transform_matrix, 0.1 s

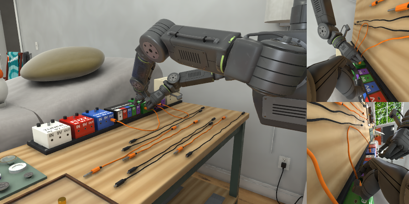R 704 -181 802, 60 1 -80, -2 100 0, 0, tips 14 30 91, 16 45 92, 5 37 55, -9 36 49, -18 35 44. L 686 -73 859, 64 0 -77, 0 100 0, 7, tips 14 -25 91, 15 -53 92, 6 -37 63, -8 -33 56, -18 -33 50. Base. Camera -9 715 1135, 59 -77 -25, -80 -61 -1
right matrix: -0.798 -0.023 0.602 0.704 -0.017 1.000 0.014 -0.181 -0.602 0.001 -0.798 0.802; gripper: 0.000; thumb: 0.014 0.030 0.091; index: 0.016 0.045 0.092; middle: 0.005 0.037 0.055; ring: -0.009 0.036 0.049; little: -0.018 0.035 0.044
left matrix: -0.766 0.003 0.642 0.686 0.005 1.000 0.001 -0.073 -0.642 0.004 -0.766 0.859; gripper: 0.007; thumb: 0.014 -0.025 0.091; index: 0.015 -0.053 0.092; middle: 0.006 -0.037 0.063; ring: -0.008 -0.033 0.056; little: -0.018 -0.033 0.050
base: 0.000 0.000 0.000

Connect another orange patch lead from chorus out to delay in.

right matrix: -0.798 -0.024 0.602 0.702 -0.019 1.000 0.015 -0.180 -0.602 0.001 -0.798 0.803; gripper: 0.001; thumb: 0.015 0.027 0.090; index: 0.015 0.051 0.091; middle: 0.005 0.037 0.059; ring: -0.009 0.035 0.052; little: -0.017 0.033 0.048
left matrix: -0.766 0.004 0.643 0.684 0.006 1.000 0.001 -0.073 -0.643 0.005 -0.766 0.860; gripper: 0.008; index: 0.015 -0.054 0.091; little: -0.018 -0.033 0.049
